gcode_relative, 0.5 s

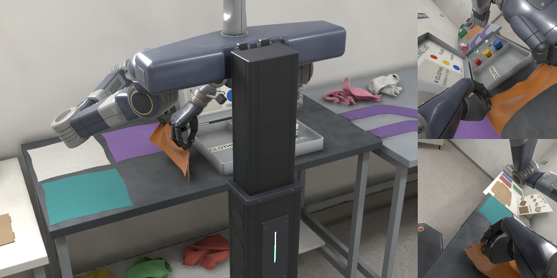R 275 50 135, 0 0 -100, 1 100 0, 0, tips 16 40 123, 24 55 125, 6 53 125, -10 44 56, -22 42 51. L 459 53 133, 0 1 -100, 1 100 1, 0, tips 17 -53 119, 24 -67 125, 6 -65 124, -10 -43 56, -22 -41 51. Base. Camera -1145 629 924, 81 -38 -45, -44 -90 -3

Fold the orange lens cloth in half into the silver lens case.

T1 G91 G1 X13.2 Y-35.2 Z-10.0 A0.7 B0.0 C0.0 S0.0
T2 G91 G1 X13.1 Y-34.0 Z-9.5 A-0.5 B-0.1 C0.0 S0.0
